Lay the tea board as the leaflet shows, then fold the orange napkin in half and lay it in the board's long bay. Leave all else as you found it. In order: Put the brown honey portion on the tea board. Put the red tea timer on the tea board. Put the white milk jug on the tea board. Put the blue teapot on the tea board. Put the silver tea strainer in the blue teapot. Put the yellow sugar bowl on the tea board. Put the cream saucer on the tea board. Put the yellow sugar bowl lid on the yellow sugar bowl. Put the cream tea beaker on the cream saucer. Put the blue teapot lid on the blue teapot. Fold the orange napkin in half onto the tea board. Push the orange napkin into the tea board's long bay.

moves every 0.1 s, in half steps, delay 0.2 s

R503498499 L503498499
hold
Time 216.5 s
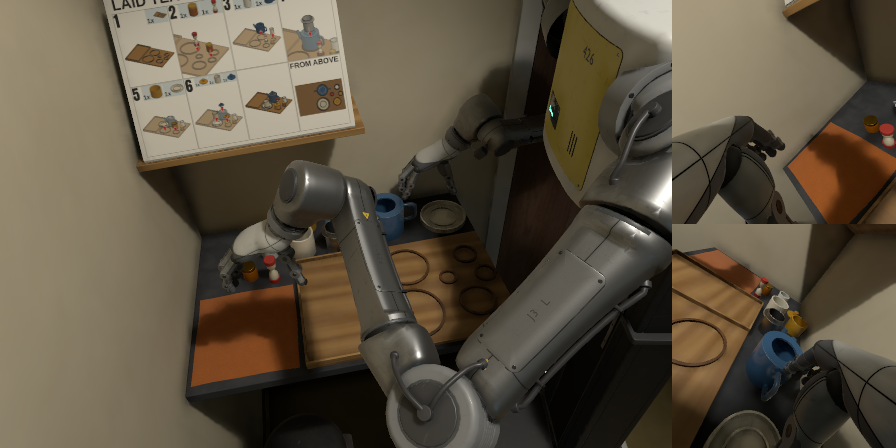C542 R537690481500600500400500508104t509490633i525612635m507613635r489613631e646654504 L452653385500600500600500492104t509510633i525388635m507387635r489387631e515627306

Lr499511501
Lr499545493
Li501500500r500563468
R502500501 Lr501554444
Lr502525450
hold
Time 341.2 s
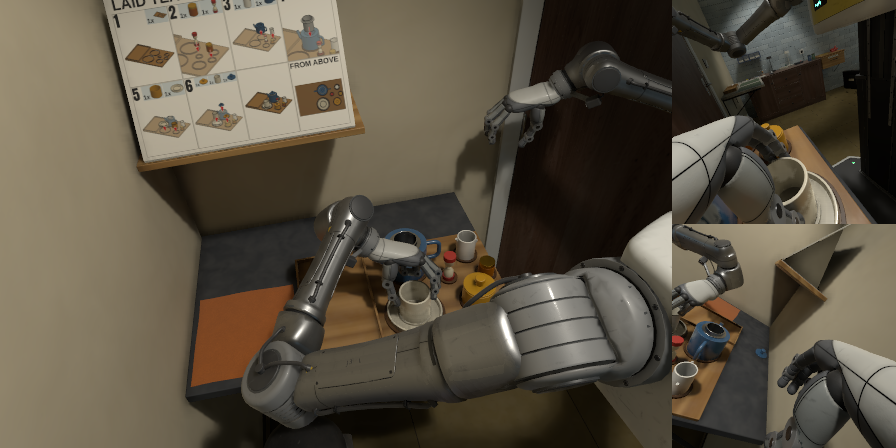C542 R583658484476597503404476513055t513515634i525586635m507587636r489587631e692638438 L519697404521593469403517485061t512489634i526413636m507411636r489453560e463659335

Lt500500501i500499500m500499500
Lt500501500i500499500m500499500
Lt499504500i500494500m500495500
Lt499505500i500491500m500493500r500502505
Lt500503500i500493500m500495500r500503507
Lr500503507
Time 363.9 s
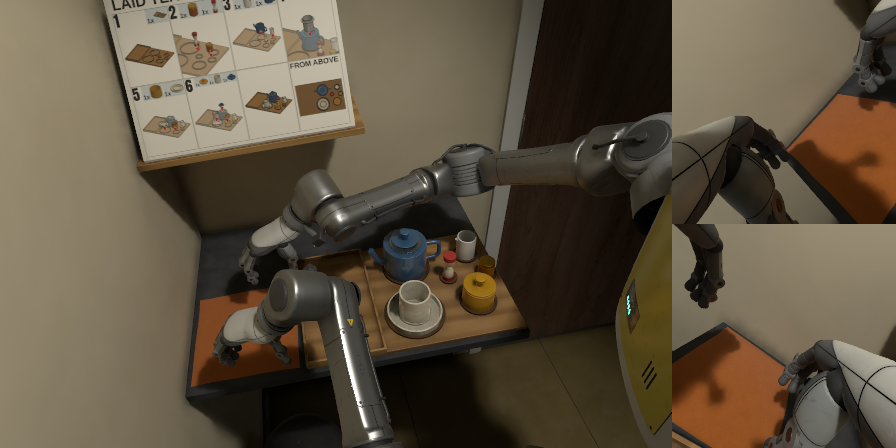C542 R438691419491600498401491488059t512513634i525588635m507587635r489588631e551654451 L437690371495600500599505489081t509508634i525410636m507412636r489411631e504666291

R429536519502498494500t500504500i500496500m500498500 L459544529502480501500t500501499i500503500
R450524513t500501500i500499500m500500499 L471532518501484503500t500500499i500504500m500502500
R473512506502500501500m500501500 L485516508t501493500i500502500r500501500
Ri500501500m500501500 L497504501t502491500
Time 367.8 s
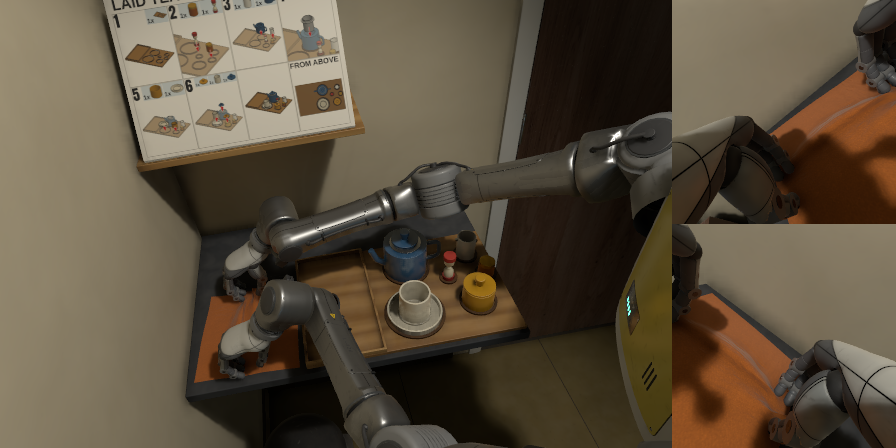C542 R424712426498600500401498486022t515531634i525572635m506566636r489565631e537653436 L430712379498600499600502506020t516468634i525432635m506432635r489435631e509665307

R511504499t501504500m500494499r500495500 L510504501t500497501i500504500m500505500r500505500
R511504499t501504500m500494499r500495500 L511504499t500497500i500504500m500505500r500505500
R509504497m500496500r500495500 L511504499t501496500i500505500m500505500r500506500
R508502496t500502500m500496500r500494500 Lt501497500i500505500m500505500r500506500
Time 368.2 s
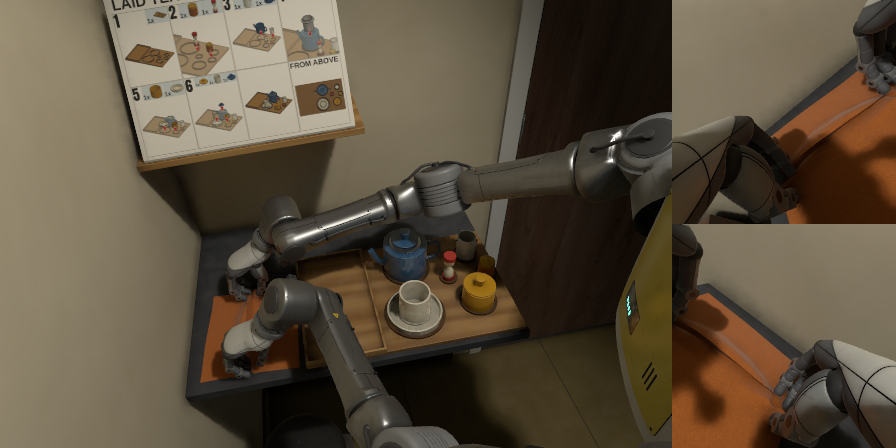C542 R425712426499600500401499486013t516537634i525573635m507559635r489559632e539653437 L432712379498600499600502506010t516463634i525436635m506438635r489441632e509666307

Rt500502500m500496500r500495500 Li500505500m500501500r500505500
Rt500502501m500495500 Lt501496500i500506499
Rt500503501m500495500 Li500506499
Rt501504500 Lt501496500i499503499
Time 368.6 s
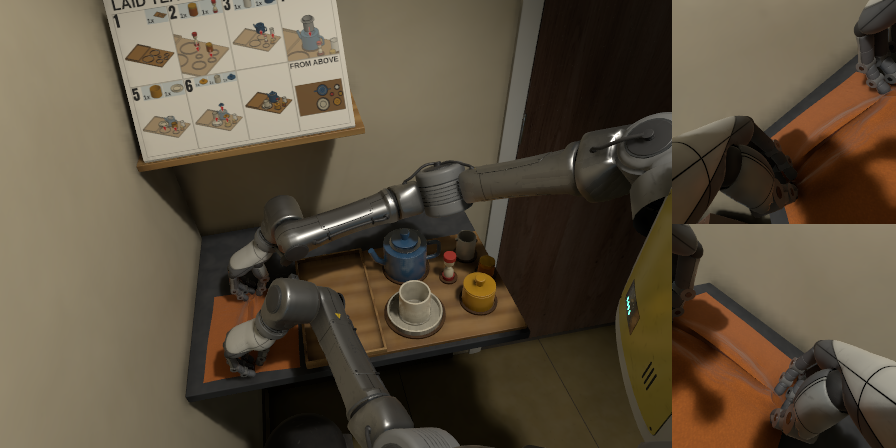C542 R426712426499600500401498486008t517539634i525573635m507555635r489552632e539654438 L432712379497600499600503506003t517459634i525441636m506440636r489448632e509666307

Rt501506500i500501500m500499499 Lt501496500i499500499
Rt501507499 Lt501495500i499500500
Rt501506499i499500500m500498499r500502500 Lt501494500
Rt502521492i499489498m499491497r500505500 Lt501494500
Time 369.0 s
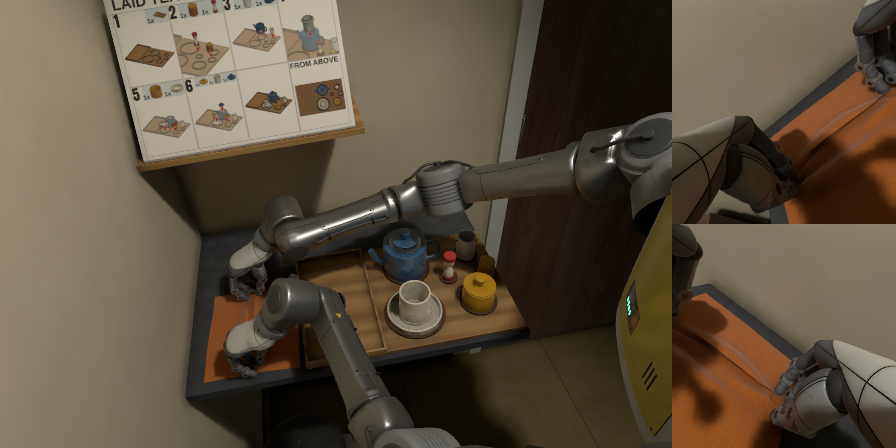C542 R426711426498600500401498486006t517541635i525573635m507554636r489552632e539654438 L433712379497600500600503506000t517457635i525442635m506440636r489449632e509667307

Rt504535482i498480494m498486493 Lt501487496i498508497m500505498r500499500
R503502497500500500500t506543474i498476491m498483491 L503502499t504471486i496518492m499511495
R505492497499500504500t506541475r500500499 L503492497501500503500t506457475i495526488m499515493r499500500
R505478497498500506500t505536477i498490495r500499500e508496513 L503478497500500506500t507455472i495527486m499514493r500501500e494496492
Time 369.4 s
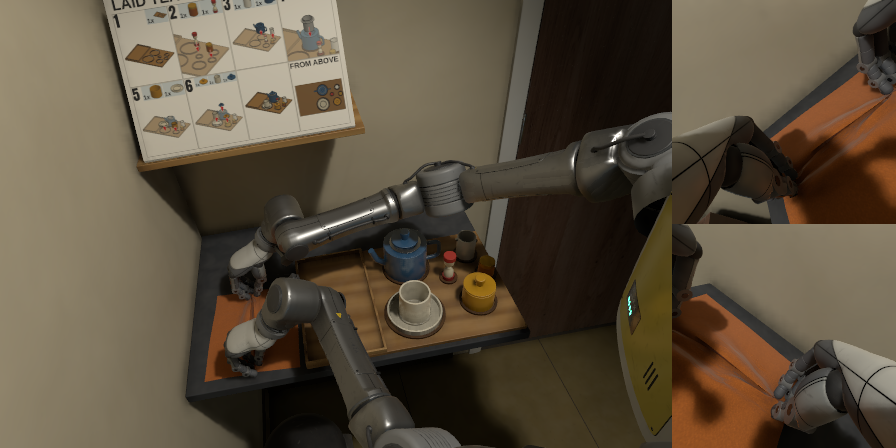C542 R426711426498600500401498486000t519550633i524559631m508556637r489556632e539654438 L433711380498600500600502506000t517455635i524441636m506442635r489448632e509667307

R505460497499500510500t504533479e514494521 L506460496499500510500t506456474m500512494e490492491
R507450498499500515500t504530480i497485494 L508448496500500513500t506456474
R509456499498500512500t503528481m500497498 L508456496501500511500t506460475m500504498
R506466500498500508500t503528481m500498499 L505468497499500508500t505460475
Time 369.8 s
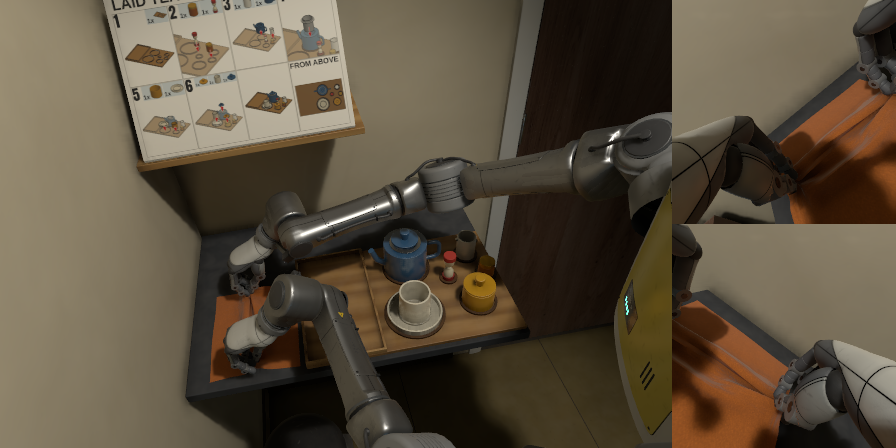C542 R426706426492600499401492486000t520557630i524566633m505541629r489556632e543654443 L433706379492600499599508506000t519450634i526440637m506452631r489449632e508667304

R503484499499500504500t503528481 L503484499t504466478i493528486
R501494498t503528481 L501496498t504467479
Rt503528481 Lt504467479
Rt503528481 Lt500492496i495517494m500495503r500496500
